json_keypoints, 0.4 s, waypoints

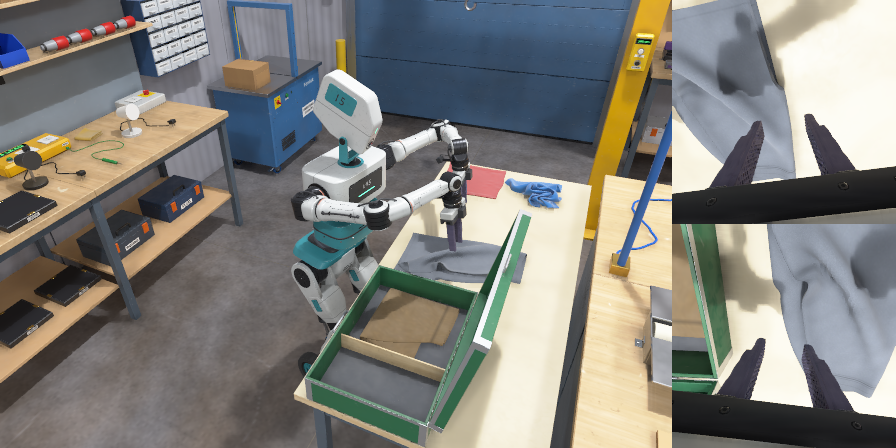R 502 87 182, 17 3 -98, -14 99 0, 50. L 391 327 192, 14 4 -99, -25 97 0, 56. Base. Camera 1176 -1301 1319, -56 60 -57, 75 66 -4
{"right": {"points": [480.9, 84.2, 299.8, 506.8, 52.4, 181.6, 496.8, 122.1, 181.7]}, "left": {"points": [374.0, 322.3, 310.9, 381.1, 363.6, 192.2, 400.3, 290.0, 192.1]}, "base": [0.0, 0.0, 0.000]}

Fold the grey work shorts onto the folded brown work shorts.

{"right": {"points": [476.6, 91.9, 279.4, 478.9, 56.5, 158.6, 498.8, 130.2, 161.5]}, "left": {"points": [385.6, 327.6, 285.8, 371.1, 358.2, 164.6, 419.8, 299.8, 167.9]}, "base": [0.1, 0.1, 0.000]}
